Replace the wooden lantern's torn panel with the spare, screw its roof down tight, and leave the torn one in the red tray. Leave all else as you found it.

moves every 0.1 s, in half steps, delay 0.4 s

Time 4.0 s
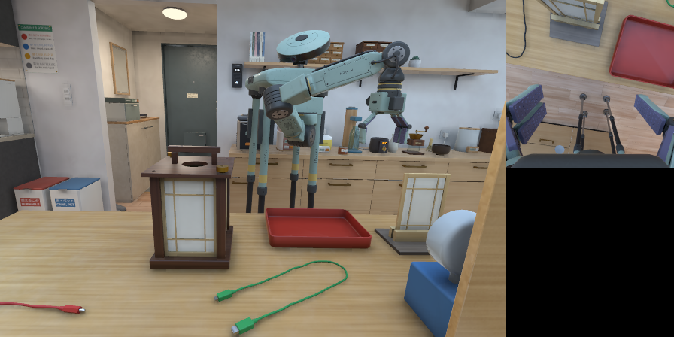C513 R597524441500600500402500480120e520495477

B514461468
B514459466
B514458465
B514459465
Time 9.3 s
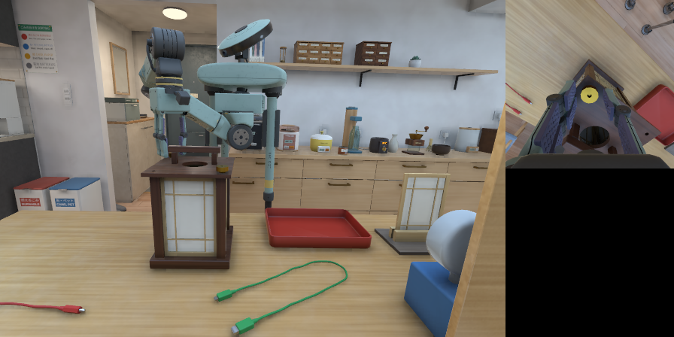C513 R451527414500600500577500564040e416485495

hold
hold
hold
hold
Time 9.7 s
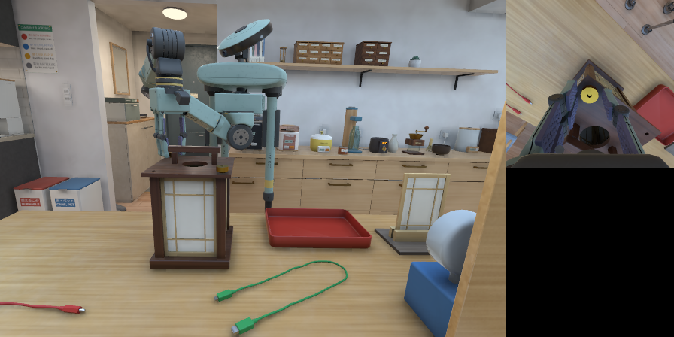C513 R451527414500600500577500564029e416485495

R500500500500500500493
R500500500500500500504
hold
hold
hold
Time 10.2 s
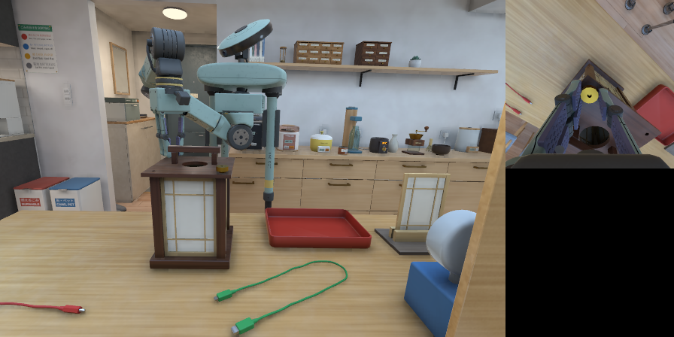C513 R451527414500600500577500564024e416485495

hold
R500500500500472500500
R500500500500442500500
R500500500500414500500e488530488
R500500500500392500500
R500500500500382500500e488538484
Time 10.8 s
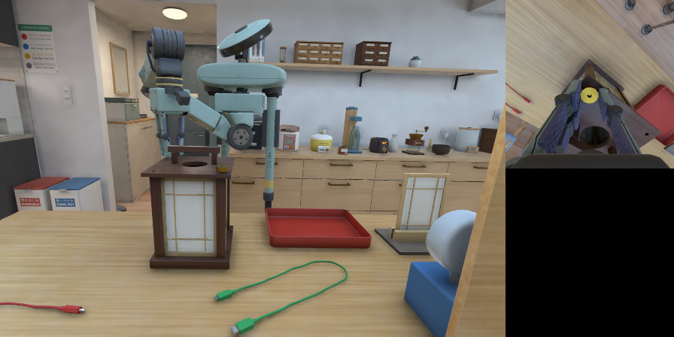C513 R451527414500600500575500566024e416485495

R500500500500378500500
R500500500499382498500e490536483
R499500498499382498500e497512495
R501500497500380500500e499504498
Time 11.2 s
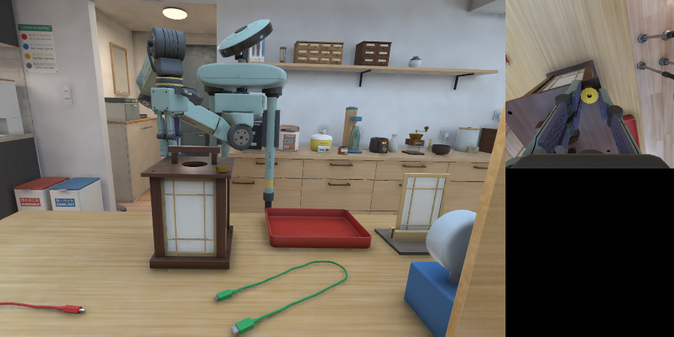C513 R451527414500600500504500600024e413494491

R501500497500382500500e501496502
R501500497500382500500e500502500
R502500499500380500500e501496502
R502500499500382500500e499502498
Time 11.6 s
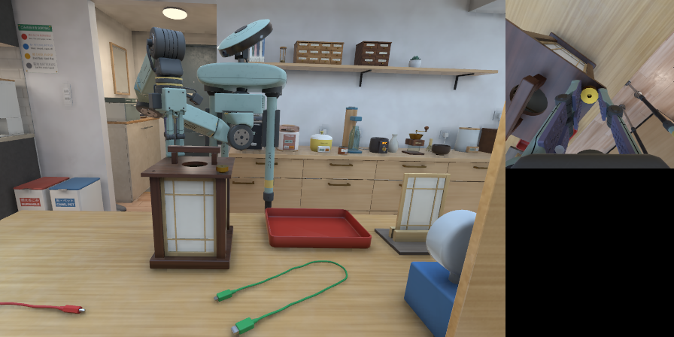C513 R451527414500600500424500565024e412498489

R502500499500382500500e501496502
R502500499500380500500e500502500
R502500499499382498500e501496502
R502500499500380500500e499504498
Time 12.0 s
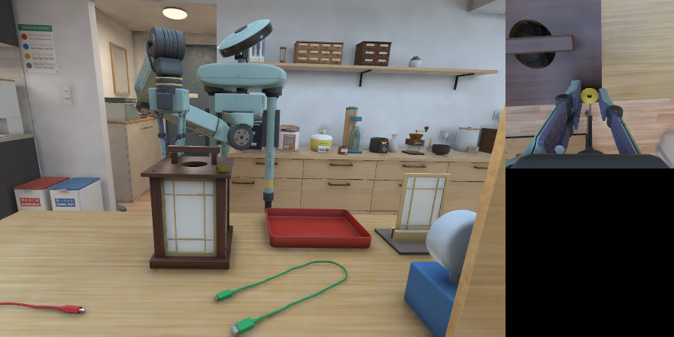C513 R450527414500600500401500483024e412498489

R503500498500382500500e501496502
R503500498500380500500e502498499
R502500499500380500500e501496502
R502500499500380500500e499504498
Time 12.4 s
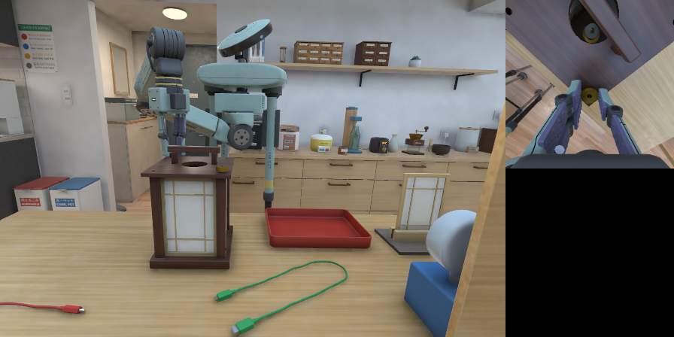C513 R450527414500600500451500413024e412498489

R502500499500380500500e501496502
R503500501502382499500e500502500
R503500501502382499500e500500500
R503500501500380500500e499502498
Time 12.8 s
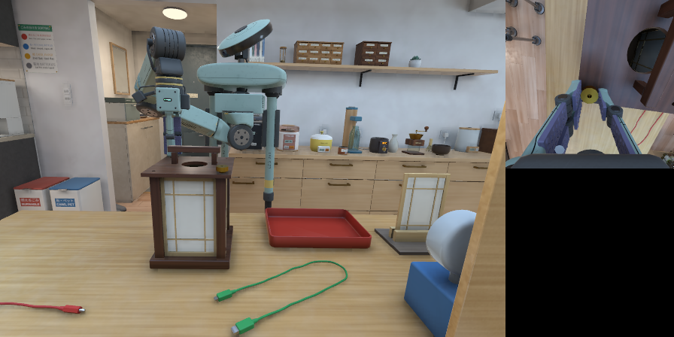C513 R450527414499600500539500408024e412498489

R503500501500386500500e498514492
R502500499500400500500
R502500499502432499510e498518489
R502500499500494500509
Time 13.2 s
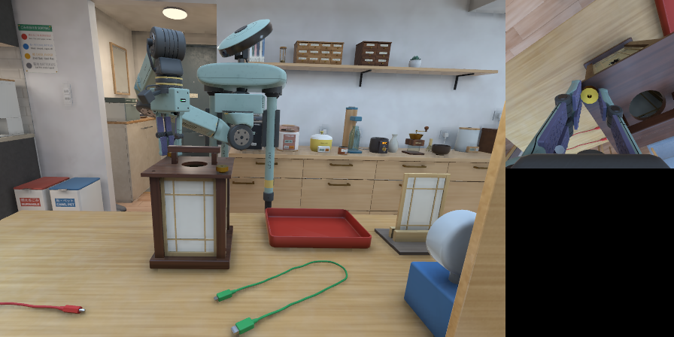C513 R451527414500600500596500471024e412498489

R502500499500554500500e502484511
R500500500499592498500
R498500501499612498500e506468518
R500500500500618500500e509460520
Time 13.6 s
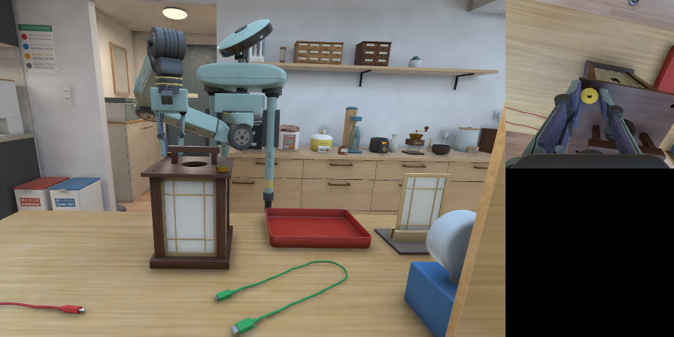C513 R451527413499600500599501516030e412501487

R500498500500618500500e511458519
R500500500500618500500e511460519
R500500500500618500500e507478512
R500500500500620500500
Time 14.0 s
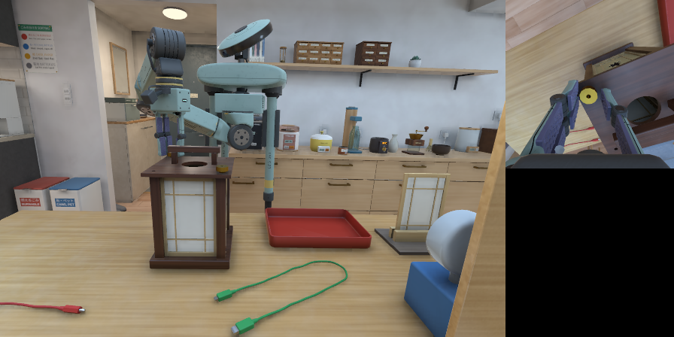C513 R451527414500600500581500442033e413494490

R500500500500620500500e498502501
R498498501500618500500
R498500501500618500500e497506499
R498500501500620500500e497506499
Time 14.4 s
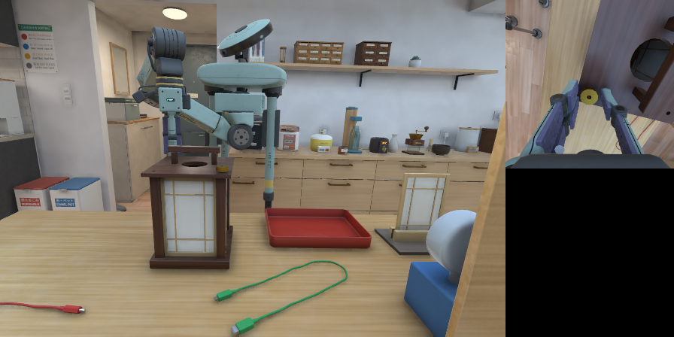C513 R451527413500600500505500400033e415488493

R500502500500618500500e500502500
R500500500500618500500e499502498
R500500500500618500500
R500500500500620500500e500502500
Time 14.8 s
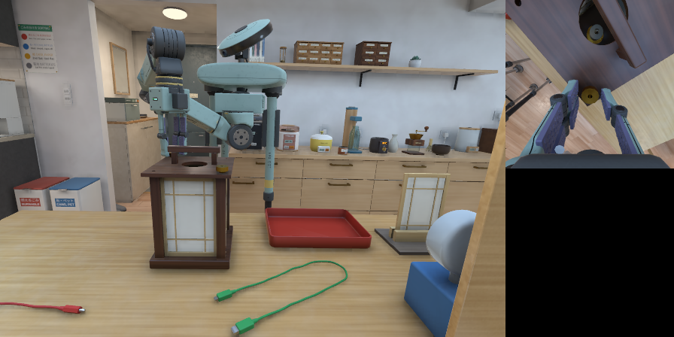C513 R451527414500600500426500433033e415489493

R500500500500620500500e499504498
R500500500500618500500e499504498
R500500500500616500500e499502498
R500500500500620500500e501498502
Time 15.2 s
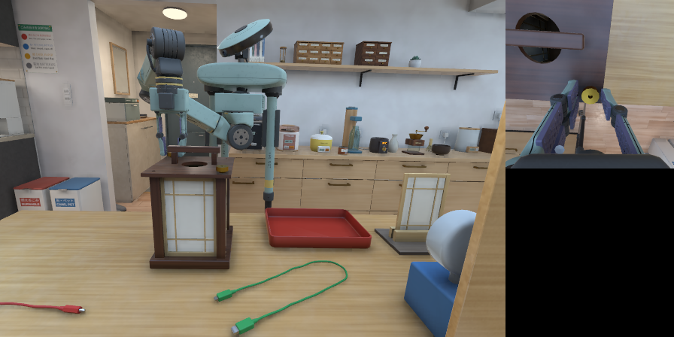C513 R451527414500600500401500516033e415489493

R500500500500620500500e499502498
R500500500500622500500e500500500
R500500500500616500500e499502498
R500500500500602500500
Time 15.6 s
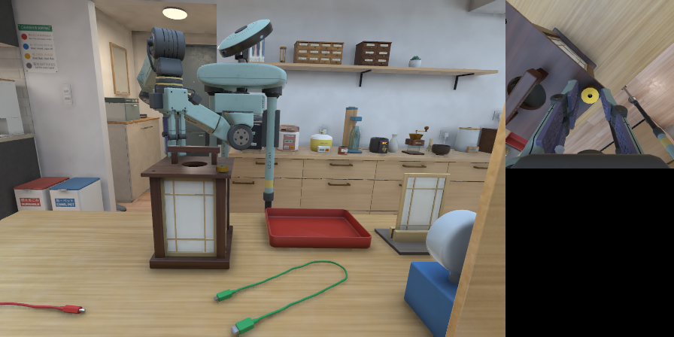C513 R451527414500600500449500586033e415489493

R502500499500578500486
R501500502500516500500
R501498502500450500500
R500500500500408500500e488532488
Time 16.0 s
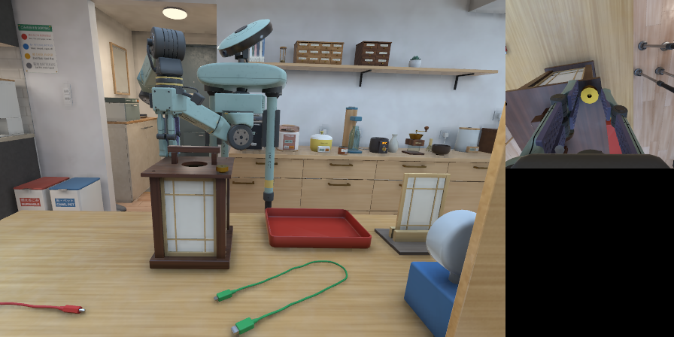C513 R451527414500600500532500595033e415489493

R502500499499386498500
R502500499500380500500e489540481
R502500499500380500493e493532483
R502500499500380500504e497512495
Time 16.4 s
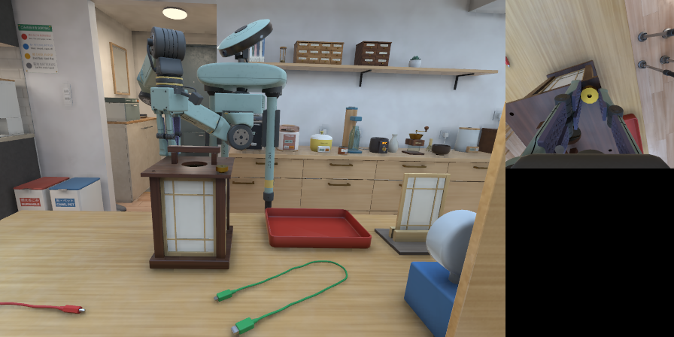C513 R451527414500600500510500599024e414491492

R501500497499382498500e500506496
R501500497500380500500e501496502
R501500497500382500500e501502497
R502500499500378500500e501496502
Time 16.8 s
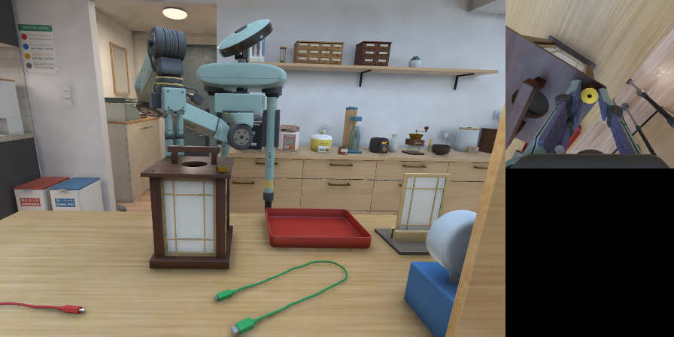C513 R450527414499600500429500570024e412497489

R503500498500380500500e501502497
R503500498500378500500e502496499
R503500498500378500500e501502497
R503500498500378500500e501496502
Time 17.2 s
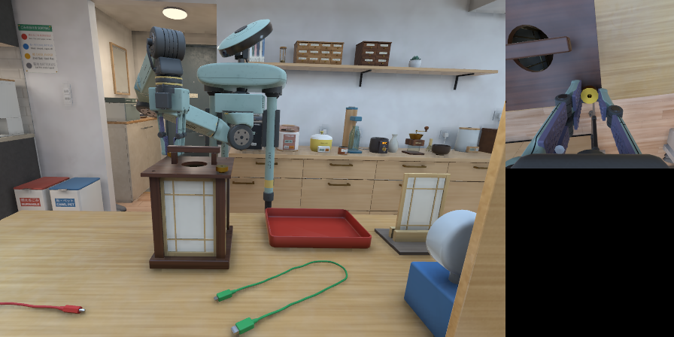C513 R450526414500600500401500489024e412497489

R503500498500382500500e500504496
R503500498499382498500e499502498
R503500498501380497500e501504497
R503500498500378500500e503496501
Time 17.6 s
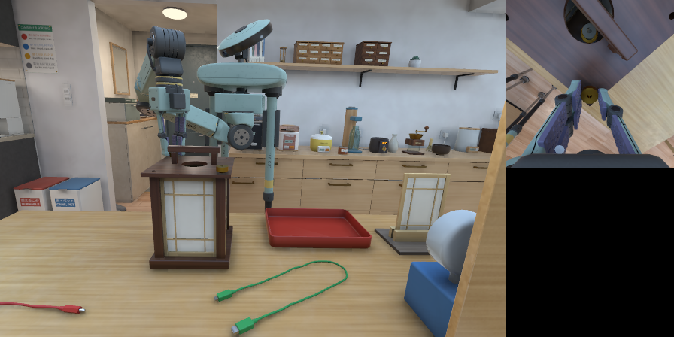C513 R450526414500600500447500415024e413497489

R503500498500378500500e501502497
R504500500500380500500e500498500
R502500499500380500500e499502498
R502500499500378500500e501496502
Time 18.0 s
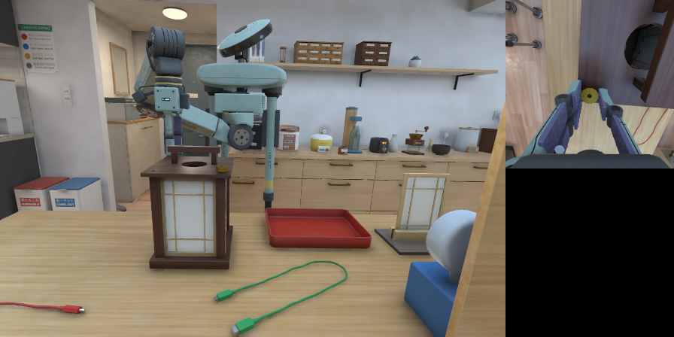C513 R450526414500600500533500405024e413497489

R503500498500384500500e500500500
R503500498500396500500e499512494
R502500499500414500500
R502500499500448500500
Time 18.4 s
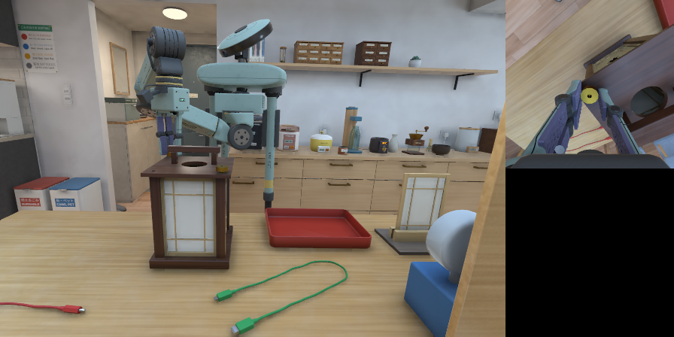C513 R450526414499600500594501466024e412497489

hold
hold
hold
R502500499499534498510e501486506
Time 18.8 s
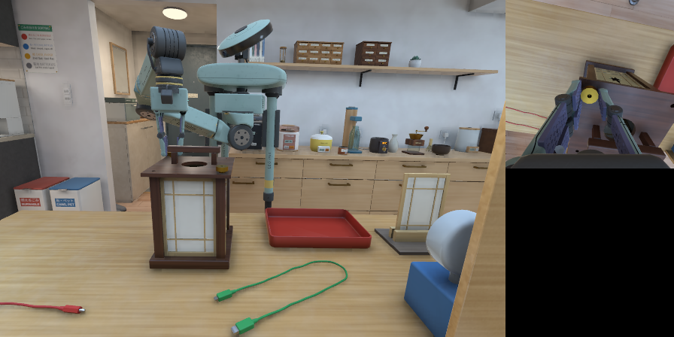C513 R450526414499600500597501526024e412501487

R502500499499570498509
R502500499500596500500e506470515
R502500499500610500500e510462517
R500498500500620500500e511460519
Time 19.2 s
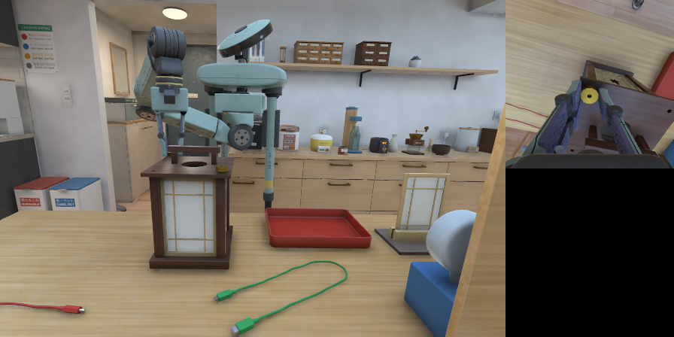C513 R451526414500600500598500517025e412500488

R498500501500620500500e511462519
R500500500500618500500
R500500500500620500500e504486507
R500500500499620498500e497504499
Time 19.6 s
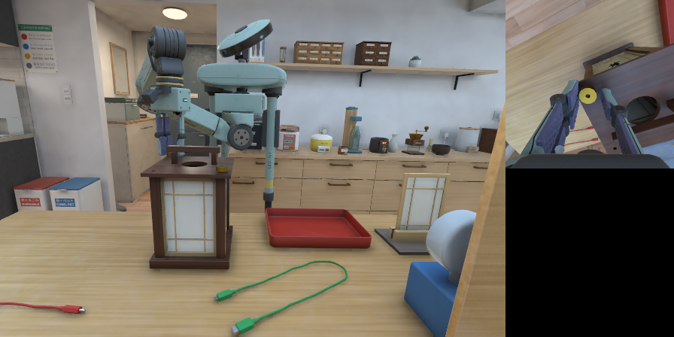C513 R451526413500600500581500442033e414492491

R498500501499618498500
R498500501500618500500e499504498
R500498500501618502500e500504496
R499502498500618500500e499502498
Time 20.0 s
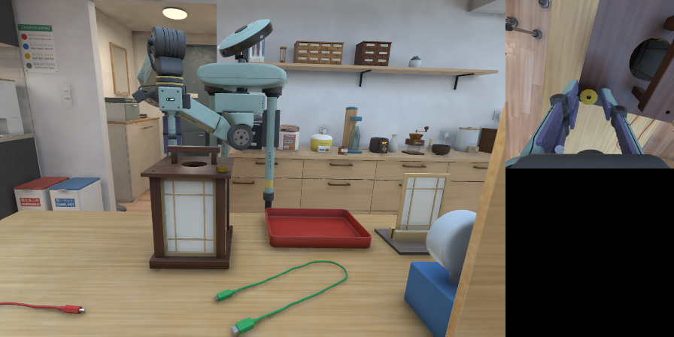C513 R451526414500600500505500400033e415489493

R500500500500618500500
R501500502500618500500e501498502
R500500500500618500500e498506497
R500500500500616500500e500500500
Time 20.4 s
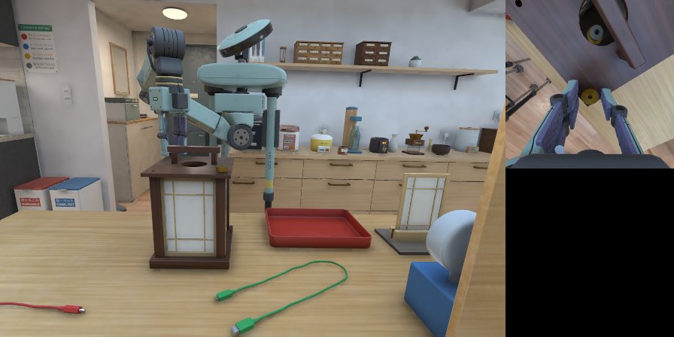C513 R451526413500600500426500433033e415489493

R500500500500618500500e499502498
R500500500500620500500
R500500500500620500500e498502501
R498500501500618500500e497506499
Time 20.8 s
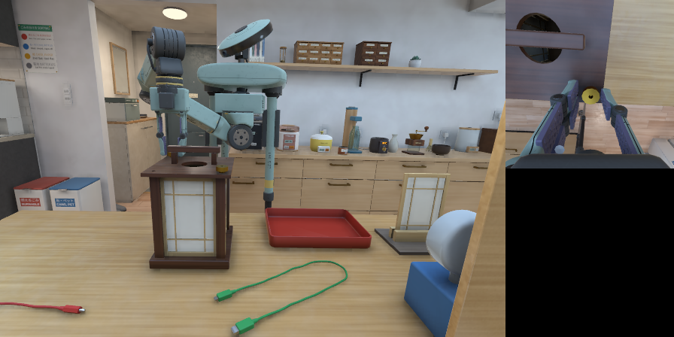C513 R451526414500600500401500515033e415488493

R500500500499620498500e498504501
R500500500500620500500e499504498
R501500502500616500500
R500500500500602500500e502492503
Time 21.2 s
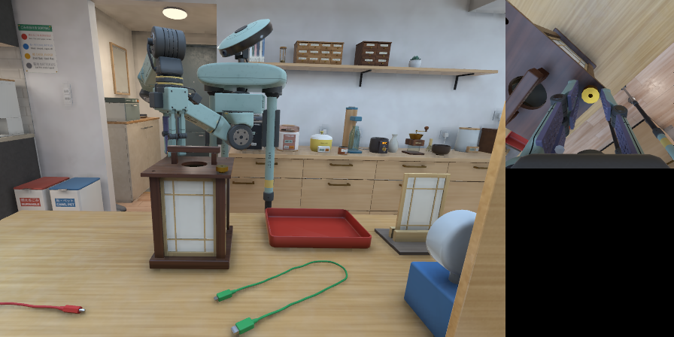C513 R451526414500600500449500586033e415489493

R500498500500578500486e498508497
R502500499500516500500
R500502500500450500500
R500500500500408500500
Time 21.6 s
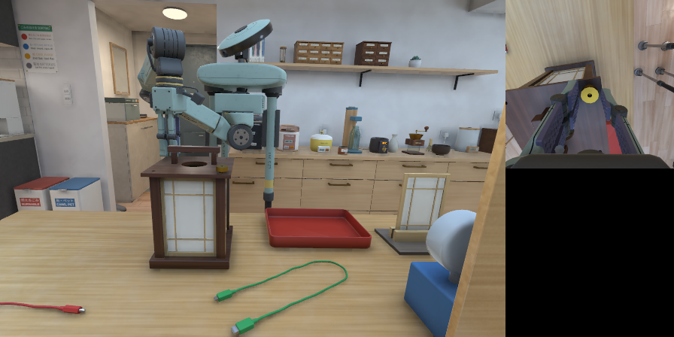C513 R451526414500600500531500595033e415488494

R500500500500388500500e490536483
R500500500500384500500
R500500500500382500493e497512495
R500500500500382500500e499502498
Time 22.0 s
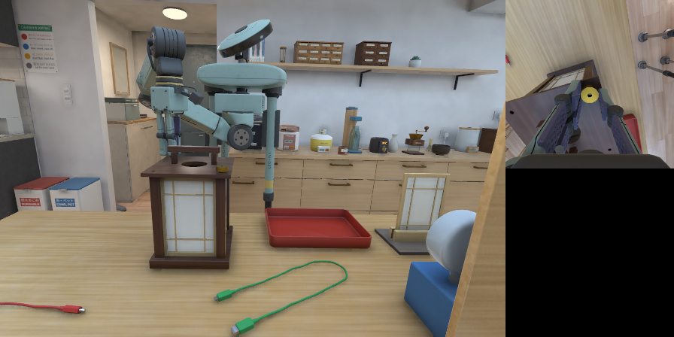C513 R451526414500600500509500600025e413494491

R501500497500380500500e501494502
R501500497500380500504e501502497
R501500497500380500500e501496502
R502500499500380500500e501502497
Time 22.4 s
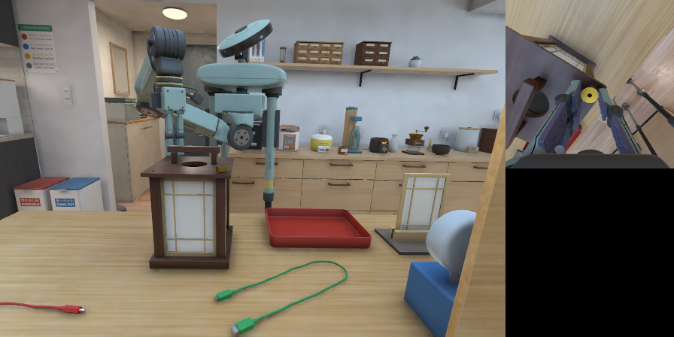C513 R451526414500600500438500578024e412498489

R503500498500382500500e501496502
R503500498500382500500e501502497
R503500498499382498500e501496502
R503500498499382498500e499502498
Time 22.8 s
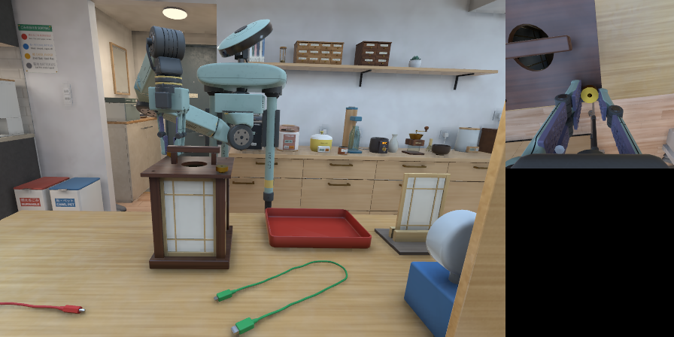C513 R450526414500600500401500488024e412498489

R503500498500378500500e502496499
R503500498500378500500e501502497
R503500498500380500500e501496502
R504500500499380498500e501500497
